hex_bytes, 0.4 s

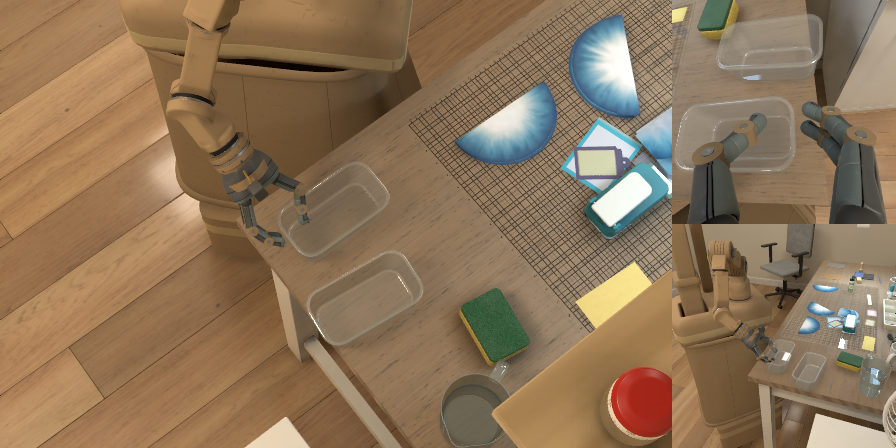R -87 1477 540, 54 66 -53, -79 16 -60, 29, tips 0 -22 122, 10 22 123, -10 21 123. Camera 1580, -1 94 35, 100 1 0

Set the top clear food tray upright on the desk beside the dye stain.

90978A59A800800800B81800800800800800800800800800
